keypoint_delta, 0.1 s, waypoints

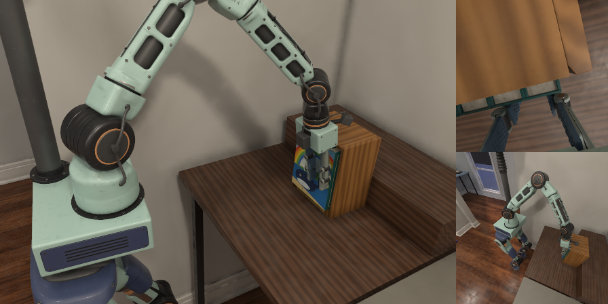R 255 629 894, 17 98 10, 47 1 -88, 38. Base. Camera 752, 1 53 85, 100 -2 0

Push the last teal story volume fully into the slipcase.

R493494499483500535520500465 B500500500
